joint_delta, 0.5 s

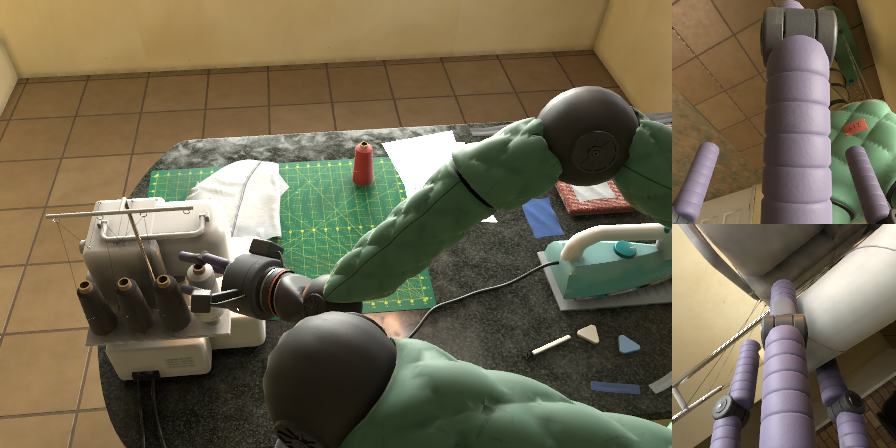R joints 13 29 24 84 38 -46 48, 740 -434 274, 78 -55 -32, -27 17 -95, 42. L joints -29 42 -6 69 -18 86 32, 571 -20 426, 0 0 -100, 0 -100 0, 102. Torso joints 357. Camera 586 143 971, -6 -68 -73, -100 9 0

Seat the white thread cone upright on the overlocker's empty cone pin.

R510522512488476486526489
